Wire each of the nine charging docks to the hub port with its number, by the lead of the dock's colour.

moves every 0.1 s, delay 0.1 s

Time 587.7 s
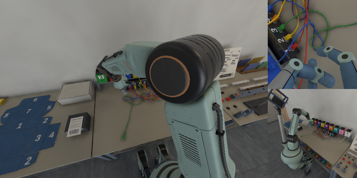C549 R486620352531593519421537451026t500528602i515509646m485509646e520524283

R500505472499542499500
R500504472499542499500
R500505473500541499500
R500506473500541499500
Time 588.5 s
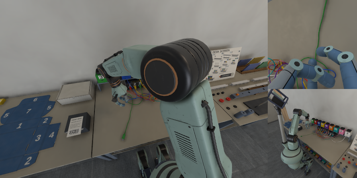C549 R486624327530592475429538559026t500528602i515509646m485509646e518526285

R501511471499541500500
R501513470499540500500
R501516469499540500500
R501520469499539500500
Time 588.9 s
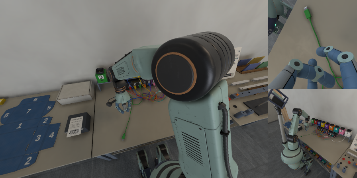C549 R485629313510592462476540589026t500528602i515509646m485509646e524522283

R501524468499535500500
R501527469500528500500
R501529475500516500500
R500526484500505501500
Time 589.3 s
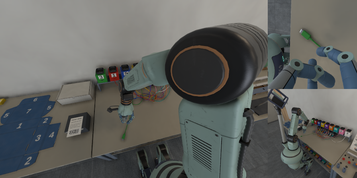C549 R485640300490591461523541588026t500528602i515509646m485509646e528519279

R500517492
R501506497500500500500
hold
R500499500
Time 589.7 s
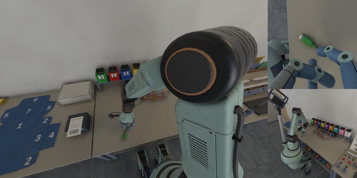C549 R485647295488591461527541587026t500528602i515509646m485509646e526520281

hold
hold
R497509493500498500500
R494517486499497500500
R495518488
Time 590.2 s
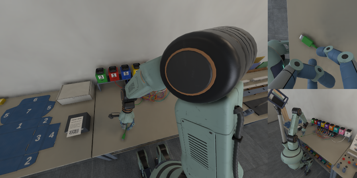C549 R484648294488591461526541587026t500528602i515509646m485509646e525521281

R498515493
R500511497
R500508499
hold
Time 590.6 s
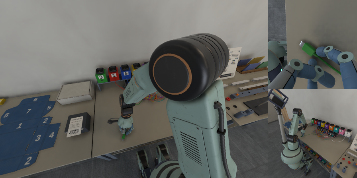C549 R483655290489591460525542587026t500528602i515509646m485509646e522524284

R500502500i501501501
Ri501503502m500503502
Ri502504503m499504502
Ri492498500m509498500
Ri480491489m521491489
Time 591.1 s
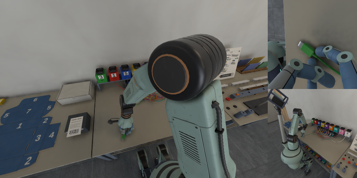C549 R483655291489591460525541588025t500528602i514507646m485507647e521524284

Ri481491490m519492490
Ri485493491m515494491
Ri487498493m513498493
Rm513500494
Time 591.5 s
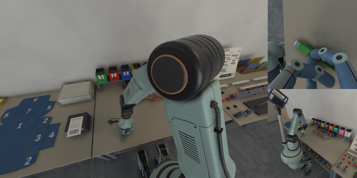C549 R483656290489591460525541588012t500528602i506501644m494501644e521524285

hold
hold
hold
hold
R492488491
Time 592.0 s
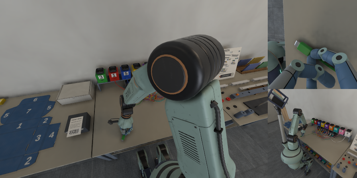C549 R483656290489591460525541588012t500528602i506501644m494501644e521524285

R483476483500498500500
R475469484501490500500
R471467492500480500500
R470469501500471500500
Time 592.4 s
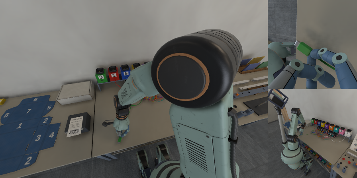C549 R476647286492591460519541589012t500528602i506501644m494501644e522521278

R472473507500464499500
R475478511500461499500
R477481514500461500500
R480484517500461500500
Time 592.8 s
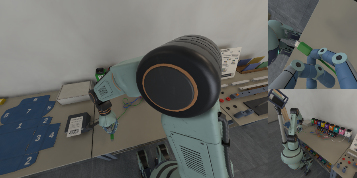C549 R465635288513592462474540588012t500528602i506501644m494501644e514523277

R482486518501460500500
R483488519501460500500
R485489520501460500500
R486490521501459500500
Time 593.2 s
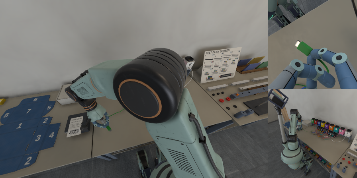C549 R458628296532592477429539558012t500528602i506501644m494501644e505528277

R487490521501459500500
R488491521501459501500
R488492522501459501500
R489492523501459501500
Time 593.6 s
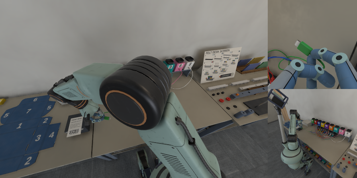C549 R452624306538592500408538507011t500528602i506501644m494501644e500530275

R490492523501460501500
R491493525501459501500
R492494526500459501500
R493495527500459501500
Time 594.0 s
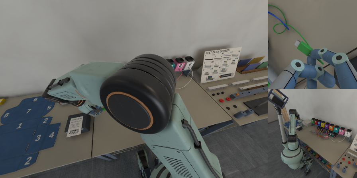C549 R448621317530593523420537452012t500528602i506501644m494501644e502528273

R494495528500460501500
R494495530500460501500
R495496533500460502500
R495498536500461502500
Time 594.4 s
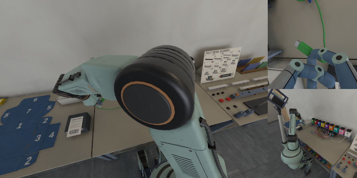C549 R444619330511593535461536415012t500528602i506501644m494501644e508524274

R494499539500464501500
R492501545500473500500
R491504550500482500500
R491509551500490500500
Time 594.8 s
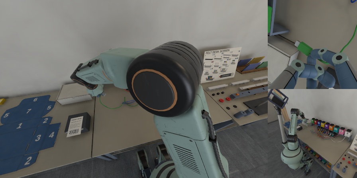C549 R441618347492593535507535407012t500528602i506501644m494501644e511526279

R491511548
R492510540
R493508529
R497504515
